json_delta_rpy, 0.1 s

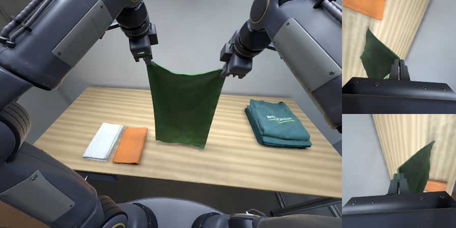R 474 -129 1295, 53 9 -84, -85 9 -53, 3. L 473 128 1329, 53 0 -85, 82 25 51, 3. Base. Head 6 46. Camera 52 8 1515, 69 7 -72, 10 -99 0

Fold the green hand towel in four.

{"right": {"position": {"x": -0.6, "y": 1.1, "z": 6.7}, "rotation": {"roll": -1.8, "pitch": 0.1, "yaw": 0.4}, "grip": 0.00}, "left": {"position": {"x": 0.0, "y": 2.4, "z": -1.1}, "rotation": {"roll": 1.8, "pitch": 0.1, "yaw": -3.1}, "grip": 0.00}}
